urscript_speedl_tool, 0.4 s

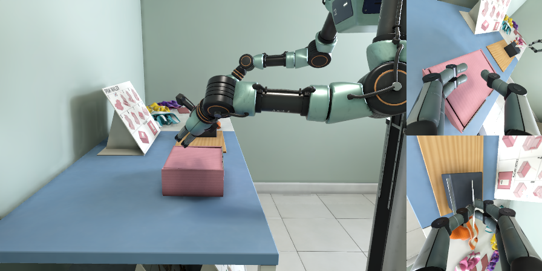R 63 202 1478, -62 79 1, -79 -62 0, 0, tips 0 -7 145, 12 6 146, -12 5 147. L -40 204 833, -33 53 78, 60 -52 61, 24, tips 0 21 145, 12 -20 147, -12 -20 146. Base. Camera 373, 0 24 97, 100 0 0

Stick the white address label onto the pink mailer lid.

speedl(in_tool([0.001, 0.049, -0.077, 0.00, 0.00, 0.00]), a=5) # right
rq_move(255) # right
set_thumb([0.000, 0.000, 0.000]) # right
set_index([0.000, 0.000, 0.000]) # right
set_middle([0.000, 0.000, 0.000]) # right
speedl(in_tool([0.000, 0.000, 0.000, 0.00, 0.00, 0.00]), a=5) # left
rq_move(208) # left
set_thumb([0.000, 0.000, 0.000]) # left
set_index([0.000, 0.000, 0.000]) # left
set_middle([0.000, 0.000, 0.000]) # left
set_base([0.000, 0.000, 0.000])
